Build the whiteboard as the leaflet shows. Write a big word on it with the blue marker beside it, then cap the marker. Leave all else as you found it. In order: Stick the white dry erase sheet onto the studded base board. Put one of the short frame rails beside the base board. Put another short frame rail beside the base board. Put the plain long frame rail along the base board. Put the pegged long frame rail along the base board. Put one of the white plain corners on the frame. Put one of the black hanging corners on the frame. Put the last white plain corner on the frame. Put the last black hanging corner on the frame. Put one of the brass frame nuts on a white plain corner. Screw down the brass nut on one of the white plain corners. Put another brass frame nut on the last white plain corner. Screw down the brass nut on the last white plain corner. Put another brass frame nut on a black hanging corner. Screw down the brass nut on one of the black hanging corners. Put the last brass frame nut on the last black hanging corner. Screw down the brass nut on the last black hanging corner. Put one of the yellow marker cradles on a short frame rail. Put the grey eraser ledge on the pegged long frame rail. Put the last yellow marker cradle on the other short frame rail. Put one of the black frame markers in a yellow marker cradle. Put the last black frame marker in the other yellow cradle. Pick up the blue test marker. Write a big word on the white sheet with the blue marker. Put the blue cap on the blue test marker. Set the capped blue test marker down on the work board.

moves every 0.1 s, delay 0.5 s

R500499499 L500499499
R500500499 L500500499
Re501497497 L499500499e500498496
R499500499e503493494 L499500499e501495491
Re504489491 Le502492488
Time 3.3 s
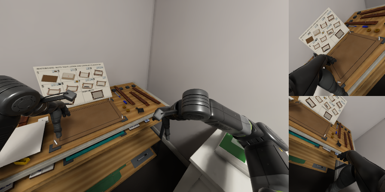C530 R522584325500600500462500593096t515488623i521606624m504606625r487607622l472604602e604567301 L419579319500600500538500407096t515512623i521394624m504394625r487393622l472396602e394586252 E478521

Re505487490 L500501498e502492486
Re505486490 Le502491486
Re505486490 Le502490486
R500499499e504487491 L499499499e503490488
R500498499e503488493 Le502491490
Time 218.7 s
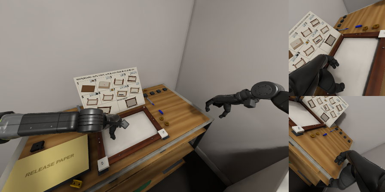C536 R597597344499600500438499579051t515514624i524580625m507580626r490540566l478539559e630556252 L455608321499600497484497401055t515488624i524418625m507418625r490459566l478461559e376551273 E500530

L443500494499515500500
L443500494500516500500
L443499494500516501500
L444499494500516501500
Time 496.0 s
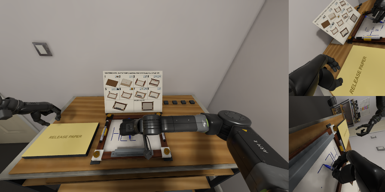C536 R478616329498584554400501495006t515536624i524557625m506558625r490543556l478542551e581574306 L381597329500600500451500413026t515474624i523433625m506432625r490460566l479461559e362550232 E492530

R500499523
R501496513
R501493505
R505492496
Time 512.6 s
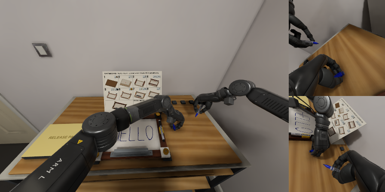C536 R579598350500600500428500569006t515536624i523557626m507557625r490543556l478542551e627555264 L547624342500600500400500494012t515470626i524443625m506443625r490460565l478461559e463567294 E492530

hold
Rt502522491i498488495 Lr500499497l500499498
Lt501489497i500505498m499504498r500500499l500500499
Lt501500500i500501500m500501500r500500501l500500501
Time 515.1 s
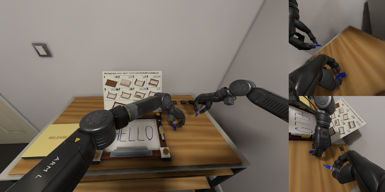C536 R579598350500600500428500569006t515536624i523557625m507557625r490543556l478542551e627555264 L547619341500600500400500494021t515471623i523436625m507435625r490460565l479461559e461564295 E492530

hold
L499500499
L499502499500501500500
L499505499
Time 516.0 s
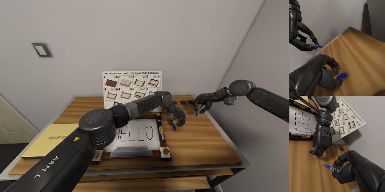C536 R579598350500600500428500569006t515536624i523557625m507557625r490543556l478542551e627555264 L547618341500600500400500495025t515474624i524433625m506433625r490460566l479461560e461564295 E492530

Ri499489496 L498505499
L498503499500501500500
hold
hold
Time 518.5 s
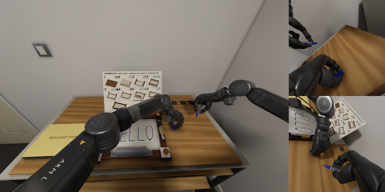C536 R579598350500600500428500569006t515536624i525557625m507557625r490543556l478542551e627555264 L546625342500600500400500500009t516468625i524444626m506445625r491460562l479460556e465567294 E492530

Lt500501500i500499500m500499500r500500502
Lt500501500i500498500m500498500
Lt500502500i500498500m500498500
Lt500503500i500497500m500497500
Lt500507499i500492499m500490499r500500502l500500502
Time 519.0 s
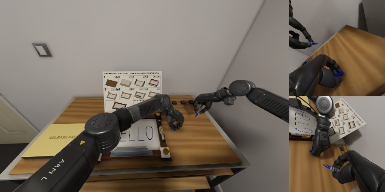C536 R579598350500600500428500569006t515536624i524557625m507557625r490543556l478542551e627555264 L546625342500600500400500500010t516469626i524443626m506445626r491460560l479460554e465567294 E492530

Lt500508499i500492500l501501502
Lt500508499i500494500l500501504
Lr499500502l500500502
L498499498l500500502
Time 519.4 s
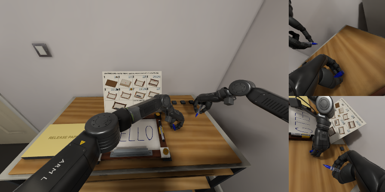C536 R579598350500600500428500569006t515536624i524557625m507557625r490543556l478542551e627555264 L546625342500600500400500500014t515471625i524441626m506442626r491460561l479460555e465567294 E492530

L499495498i500498500r500500502
L499490499t500499500i500499500
L499484499t500491499i499503499m500503499r500499500
L498484498t501484497i499507498m500506498r500499498l501500498
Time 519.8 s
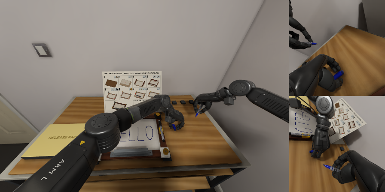C536 R579598350500600500428500569006t515536624i524557625m507557625r490543556l478542551e627555264 L546625342500600500400500500028t515477624i524434625m506433625r491460563l479461558e465567294 E492530

L499487498t500497500i500499500m500499500r500500501l500500501
L499491499t500499500i500500501m500500501r500500501l500499500
L500494499t499506502i501496501m500496501r500500502l500500501
hold
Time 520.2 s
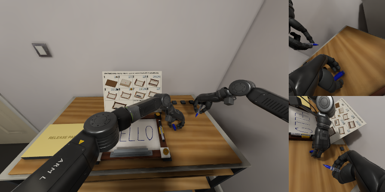C536 R579598350500600500428500569006t515536624i524557625m507557625r490543556l478542551e627555264 L546623342500600500400500500030t515478624i524433625m506433625r490460565l479461559e464566294 E492530

Li500498500m500498500
hold
hold
L498500498
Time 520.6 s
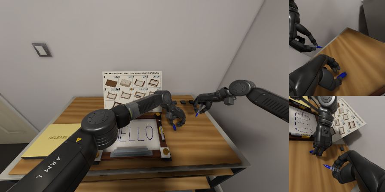C536 R579598350500600500428500569006t515536624i524557625m507557625r490543556l478542551e627555264 L546618342500600500400500500021t515471623i523435625m506435625r490460565l479461559e463564294 E492530

L498502498
L499505499
L499507499
L499508498
L499509498500499500500
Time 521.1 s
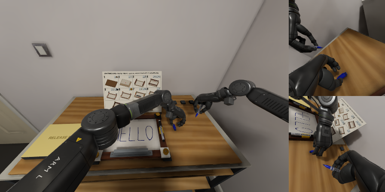C536 R579598350500600500428500569006t515536624i524557625m507557625r490543556l478542551e627555264 L546618342500600500400500500026t515474624i524433625m506433625r490460566l479461559e463563294 E492530

L499509499
L499508499
L499506498
L499503498
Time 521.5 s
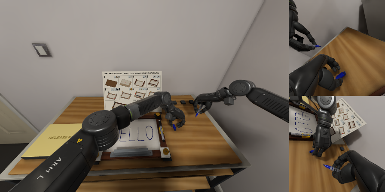C536 R579598350500600500428500569006t515536624i524557625m507557625r490543556l478542551e627555264 L546621342500600500400500500026t515474624i524433625m506433625r490460566l479461559e463565294 E492530

hold
Lt501497500i500502500m500502500
Lt501495500i500505500m500504500
hold
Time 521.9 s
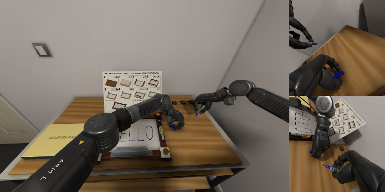C536 R579598350500600500428500569006t515536624i524557625m507557625r490543556l478542551e627555264 L546625342500600499400500499026t515474624i524433625m506433625r490460566l479461559e464568294 E492530

Lt500494500i500505500m500504500
Ri497489496m499491496 Li500505500m500504501
Lt500494499i500505500m500504500
L500502499t500492499i500505500m500505500
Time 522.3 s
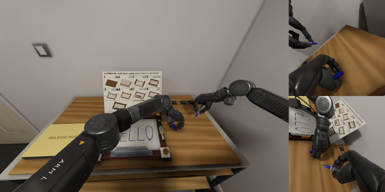C536 R579598350500600500428500569006t515536624i524557625m507557625r490543556l478542551e627555264 L546625342500600499400500499023t515473624i524435625m506434625r490460566l479461559e464568294 E492530

Li500505500m500505500
Rt503522491i498487495 Li500505500m500505500
Lt500496499i500503500m500505500
Lt501489497i499503498m500502498r500500499
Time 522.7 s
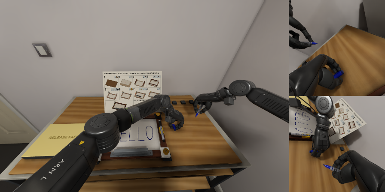C536 R579598350500600500428500569006t515536624i524557626m507557625r490543556l478542551e627555264 L546625342500600499400500499017t515472625i524440626m506439626r490460566l479461559e465568294 E492530

Lt502482495i499505497m500504497r500500497l500500498
Lt502476492i498507496m500505496l501500497
Lt502477493i498507497r500500497
Lt502479493m500506497r500500497l501499497
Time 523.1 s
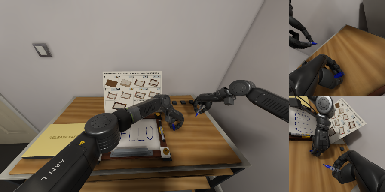C536 R579598350500600500428500569006t515536624i523557626m507557625r490543556l478542551e627555264 L546625342499600499400499499012t515472626i524445626m506444626r490460566l479461559e465567294 E492530

hold
Li499508497r500500497l500500498
Lr500500497l500500498
L500501498
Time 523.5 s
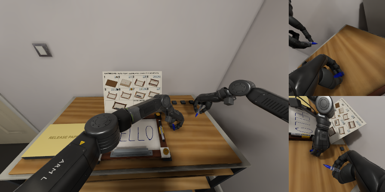C536 R579598350500600500428500569006t515536624i523557626m507557625r490543556l478542551e627555264 L546625342499600499400499499009t515469625i523445625m506444624r491460563l479461557e465568294 E492530

L500500498r499499497l500499498
L500497498
L500493498
L499487499t502481494m499507497r500499499l500499499
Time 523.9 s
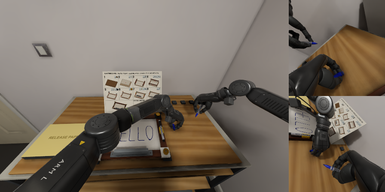C536 R579598350500600500428500569006t515536624i523557626m507557625r490543556l478542551e627555264 L546625342500600499400500499009t515469625i524445625m507444624r491460560l479460555e465568294 E492530

L498482499
L499482499
L499485498i498509497r500498499l500499499e500490501
L500490498e501492500
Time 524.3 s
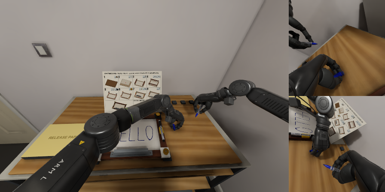C536 R579598350500600500428500569006t515536624i523557626m507557625r490543556l478542551e627555264 L546624341500600499400500499009t515468624i524445625m507444625r490459557l479459552e464567294 E492530

hold
L499498499
hold
hold
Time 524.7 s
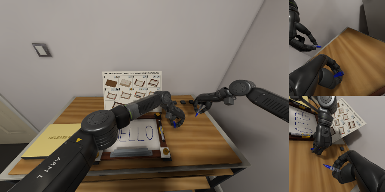C536 R579598350500600500428500569006t515536624i523557626m507557625r490543556l478542551e627555264 L546617342500600500400500499009t515468624i524445625m507443625r490458556l478458551e463563295 E492530

R494498497501499501500 L494493496501500498500
R488497496502496503500 L488485493502500495500
R479495494504493506500 L477475490504501491500
R472494493505490509500 L470470486506502488500
R467494491506488511500 L463472482507502485500e430499501
